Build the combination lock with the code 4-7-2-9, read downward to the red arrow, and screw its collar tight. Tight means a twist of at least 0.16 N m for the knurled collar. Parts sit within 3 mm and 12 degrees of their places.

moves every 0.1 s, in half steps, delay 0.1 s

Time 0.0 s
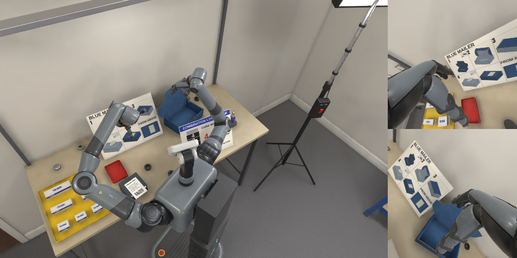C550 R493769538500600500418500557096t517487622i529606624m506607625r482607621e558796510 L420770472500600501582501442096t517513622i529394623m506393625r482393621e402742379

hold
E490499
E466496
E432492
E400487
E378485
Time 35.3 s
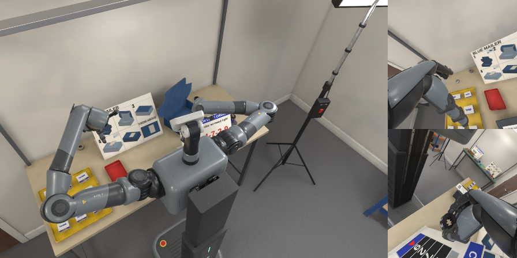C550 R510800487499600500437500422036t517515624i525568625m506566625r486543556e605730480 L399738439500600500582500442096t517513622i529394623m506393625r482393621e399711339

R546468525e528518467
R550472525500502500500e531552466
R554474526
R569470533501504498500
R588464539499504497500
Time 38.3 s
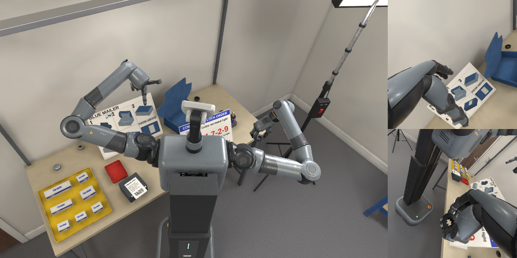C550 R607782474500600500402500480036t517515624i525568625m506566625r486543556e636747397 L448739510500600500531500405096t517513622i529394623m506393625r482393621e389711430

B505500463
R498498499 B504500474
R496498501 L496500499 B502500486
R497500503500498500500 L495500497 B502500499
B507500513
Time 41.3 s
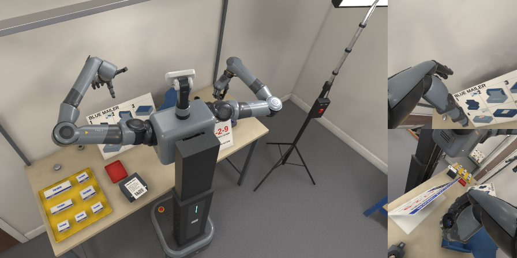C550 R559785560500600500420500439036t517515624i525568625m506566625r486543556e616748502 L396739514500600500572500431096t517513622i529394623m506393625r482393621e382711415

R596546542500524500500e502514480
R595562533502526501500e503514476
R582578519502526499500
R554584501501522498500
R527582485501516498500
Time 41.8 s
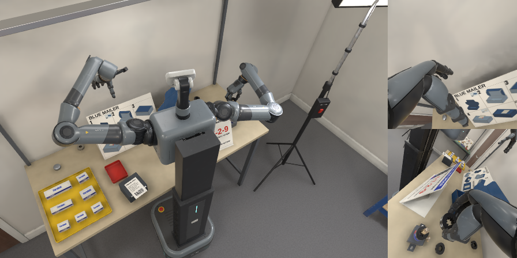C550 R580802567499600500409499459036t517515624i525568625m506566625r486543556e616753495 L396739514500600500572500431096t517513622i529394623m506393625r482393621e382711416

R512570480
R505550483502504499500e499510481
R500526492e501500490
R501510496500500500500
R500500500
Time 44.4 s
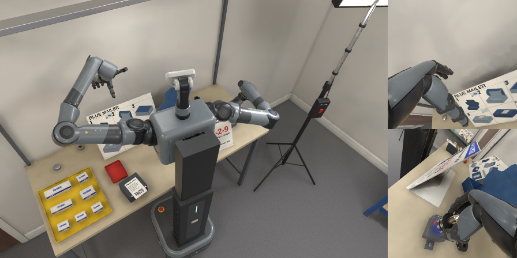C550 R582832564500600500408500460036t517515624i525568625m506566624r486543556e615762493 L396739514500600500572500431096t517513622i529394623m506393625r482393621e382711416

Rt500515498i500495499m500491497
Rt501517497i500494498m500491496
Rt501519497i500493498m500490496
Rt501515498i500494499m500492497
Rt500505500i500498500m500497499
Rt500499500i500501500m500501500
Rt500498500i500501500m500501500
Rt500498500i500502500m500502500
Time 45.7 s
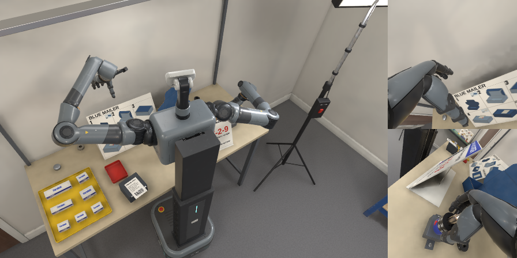C550 R582832564500600500408500460062t517504624i527583625m506582624r487541561e615762493 L396739514500600500572500431096t517513622i529394623m506393625r482393621e382711416

Rt500497500r500499505
Rt500502500r500500504
R500494500
R500468500e505482497
R498438501e508474494
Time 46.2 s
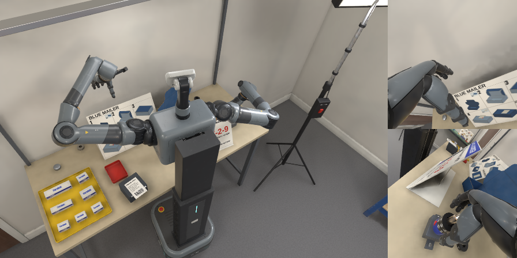C550 R582829564500600500408500460071t517503624i527590625m506590624r487540566e615760493 L396739514500600500572500431096t517513622i529394623m506393625r482393621e382711416

R493416510500492500500e507470512
R484414527500484500500
R466440561500476500500
R454476589498470499500
R456514598498470499500
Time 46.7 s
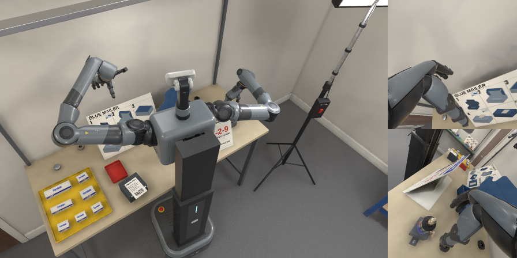C550 R576813575500600500416500445071t517503624i527590625m506590624r487540566e613754508 L396738513500600500572500431096t517513622i529394623m506393625r482393621e382711416

R460542589500472500500
R472572561502472501500
R483594532502470501500
R490600512502472501500
R495594503502476499500
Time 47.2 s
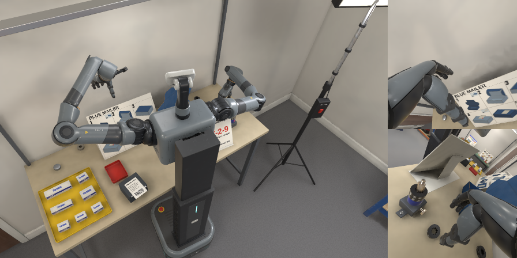C550 R569831590499600499434499425071t517503624i527590625m506590624r487540566e600765528 L396739514500600500572500431096t517513622i529394623m506393625r482393621e382711416

R498576499502484499500
R500556500502490501500
R501530498
R499512498
hold
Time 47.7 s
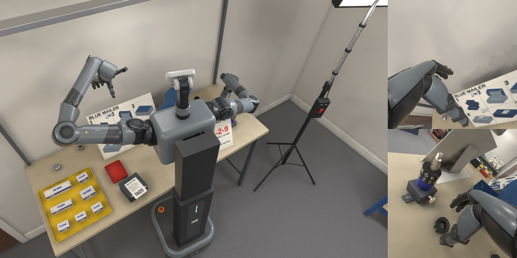C550 R569844590500600500440500420071t517503624i527590625m506590624r487540566e596771530 L396739514500600500572500431096t517513622i529394623m506393625r482393621e382711416

hold
R502514501500484500500i500498500m500498500
R502530501500472500500t500503500i500495500m500495500
R500538500501474498500
R500536500501480498500t500503500i500495500m500495500
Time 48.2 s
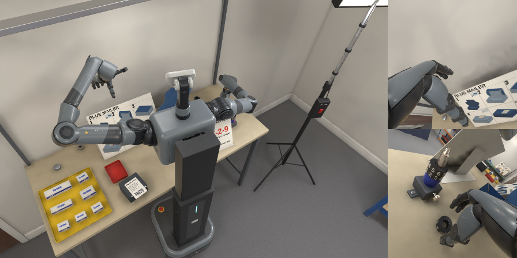C550 R569849590500600500453500412065t517505624i527586625m506586624r487540566e592773532 L396739514500600500572500431096t517513622i529394623m506393625r482393621e382711416

R500528500t500503500i500495500m500495500
R502520499t500503500i500495500m500495500
Rt500503500i500495500m500495500
Rt500503500i500495500m500495500
Rt500503500i500495500m500495500
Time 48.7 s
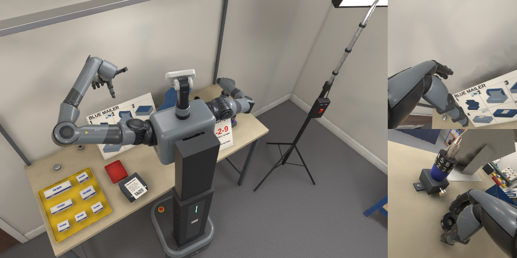C550 R569854590500600500457500410054t517508624i526579625m506579624r487540566e590775533 L396739514500600500572500431096t517513622i529394623m506393625r482393621e382711416

Rt500504500i500495500m500495500
Rt500504500i500495500m500495500
Rt500504500i500495500m500495500
Rt500505500i500495500m500495500
Rt500505500i500495500m500495500
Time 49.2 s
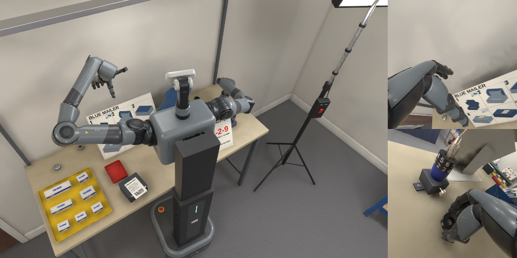C550 R569854590500600500457500410041t517514624i526571625m506571624r487540566e590775533 L396739514500600500572500431096t517513622i529394623m506393625r482393621e382711416

Rt500505500i500495500m500495500
Rt500501500i500499500m500499500
Rt500509499i500497499m500498499r500500499
Rt501516497i500494498m500495498r500500497
R500496500500502500500t501521496i499491498m500492497
R498468499500514500500t502519496r500500497
R498436499500532500500t501519497i499489498m500489497r500500497
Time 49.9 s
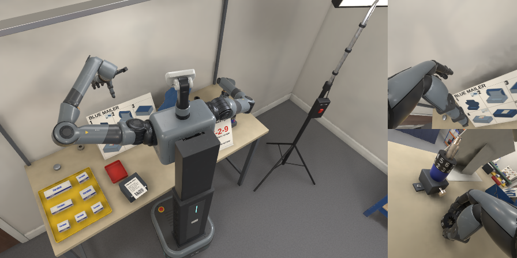C550 R569851590500600500453500412036t517518624i526569625m506570625r487540563e592774532 L396739514500600500572500431096t517513622i529394623m506393625r482393621e382711416

R500414500500558500500r500500497
R502406499499580502500r500500497e562448449
R503402497499592502500
R502402492499594502500t502521496r500501497
R508408479499592502500e556468397
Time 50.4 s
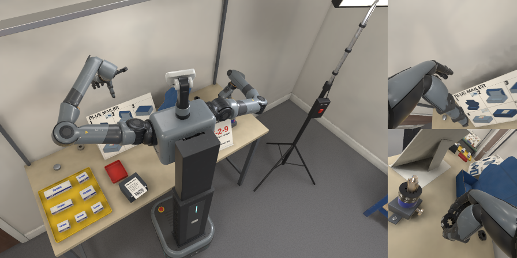C550 R569827589501600500407501464035t516517624i525568625m506569625r487540559e608760518 L396739514500600500572500431096t517513622i529394623m506393625r482393621e382710416

R514416466501592502500e547486378
R528438445501592502500r500501499
R539460428499592502500
R546482419499590502500e499518334
R543494423500584500500r500501499e467556343
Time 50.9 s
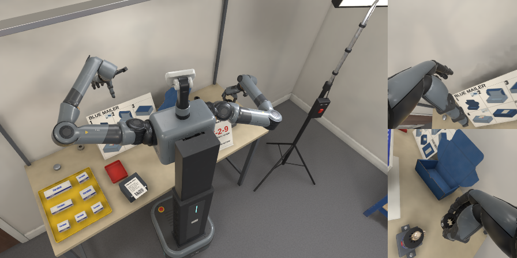C550 R577812575500600500411500545035t516517624i525568625m506569625r487542557e616759480 L396739514500600500572500431096t517513622i529394623m506393625r482393621e382711416

R534506439500564500500e451568378
R523512457500538500500e455554423
R512512479500518500500e473530463
R505506495
hold
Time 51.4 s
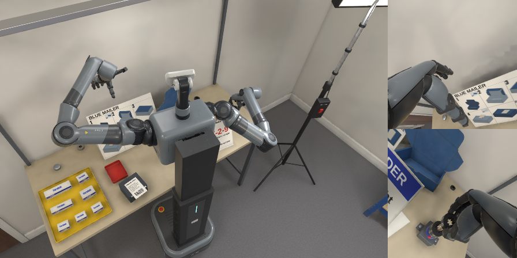C550 R582814565500600501431499572035t516517624i525568625m506569625r486543556e607771461 L396739514500600500572500431096t517513622i529394623m506393625r482393621e382710416

R500502500498498499500
hold
hold
R501510498
R501522498
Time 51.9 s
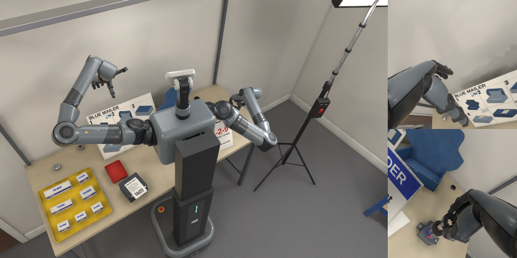C550 R582815565500600500430500572035t516517624i525568625m506569625r486543556e607771461 L396739514500600500572500431096t517513622i529394623m506393625r482393621e382711415

R501528498
R500524500
R500518500
R500514500
R501512498
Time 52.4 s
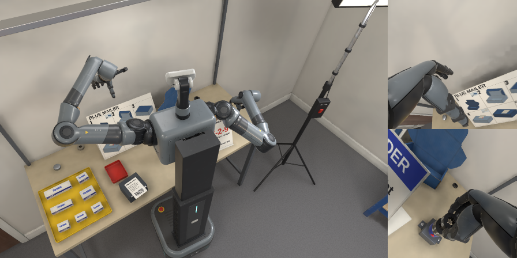C550 R583821565500600500430500572035t516517624i525568625m506569625r486543556e606772461 L396739514500600500572500431096t517513622i529394623m506393625r482393621e382711415

R500508500
R500506500t503520496
hold
hold
hold
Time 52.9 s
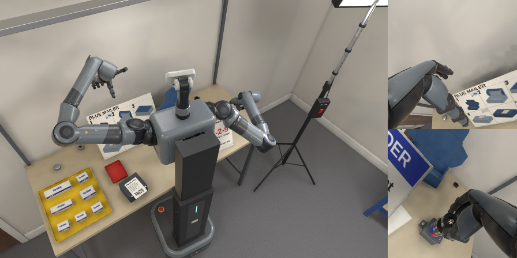C550 R583822565500600500430500572035t517517624i525568625m506569625r486543556e606772461 L396739514500600500572500431096t517513622i529394623m506393625r482393621e382711415

R501508498
R501518498
R500524500
R500522500
R501518498
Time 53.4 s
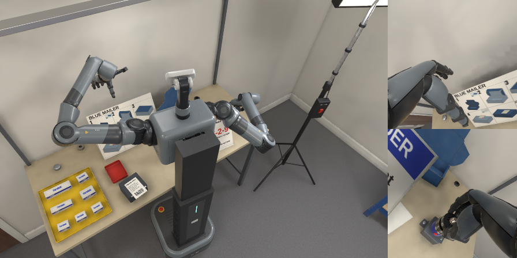C550 R583826565500600500430500572035t517517624i525568625m506569625r486543556e606774461 L396739514500600500572500431096t517513622i529394623m506393625r482393621e382711415

R499512498
R498506499
hold
R501502498
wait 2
Lr500502500
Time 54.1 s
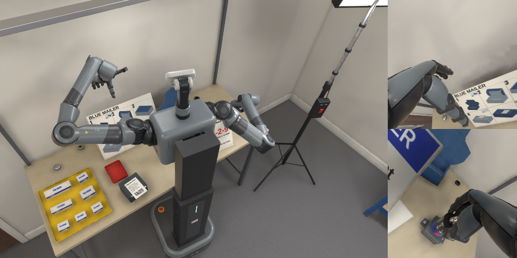C550 R583828565500600500430500572035t517517624i525568625m506569625r486543556e605774461 L396739514500600500572500431096t517513622i529394623m506393625r482393621e382711416

Lr502520501
Lr504551488
Lr505562459
Lr503545449
Lr501517462
hold
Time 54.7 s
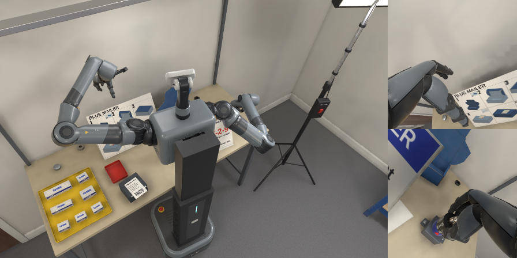C550 R583828565500600500430500572035t517517624i525568625m506569625r486543556e605774461 L396739514500600500572500431096t517513622i529394623m506393625r487460578e382711415

Lr500500494
Rt501515497i499493498m500492497 L495500496t500498501i500502501m500503500r500499496
Rt500505499i500497499m500497499 L469498483500496500500t500492502i499508501m500508500
R501498498t500499500i500501500m500501500 L441498465500490500500t500489502i499511501m500512500
R501470498t500499500i500502500m500502500 L415496449500484500500t500490501i499512500m500512500r500500499
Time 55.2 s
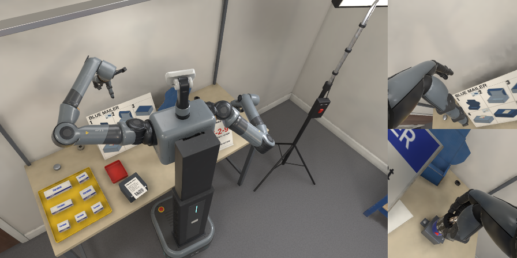C550 R583828565500600500430500572037t517516623i525569625m506569625r486543556e605774461 L392739512500600500574500432093t517508623i528400625m506398625r487459567e385710409

R496438499500498500500t500499500i500502500m500502500 L398494440502480501500t500495500i500504500m500505500
R481416503500490500500t500498500i500502500m500502500 L391496436502480501500t500497500i500504500m500505500
R459414511500480500500t500495500i501507500m500507500r500499502 L389496438500478500500t500496500e540498455
R436442536500474500500t500491500i501513500m500512500r500499505 L388496439500478500500t500498500i500502500m500502500e527504470
R418478562500472500500t500488500i502517500m500516500r500499505 L390500442500478500500t500490501i500505501m500505500r500500498
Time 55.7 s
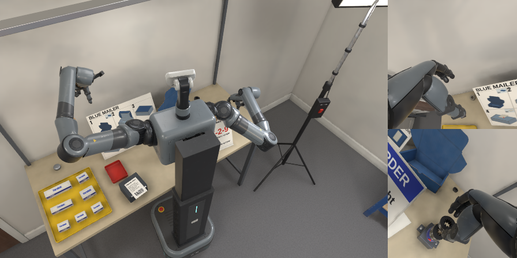C550 R577810566500600501424500565047t517512624i526575625m506575625r487542557e610770468 L364737495500600500585500447073t517499624i528409625m506409625r487460567e397709395

R415500580500472500500i501513500m500513500r500499505 L392512442499478502500t500501500i500501500m500501500r500501500
R422510586500472500500t500496500r500499505 L397526444499478502500t500494500i500503500m500503500r500500499
R432516593499472502500r500499505 L407550447499478502500t500503499i500498499m500498500r500500501
R443518598501472502500t500501500 L420576452500478500500
R458520605502472501500 L438600464500478500500i500498500
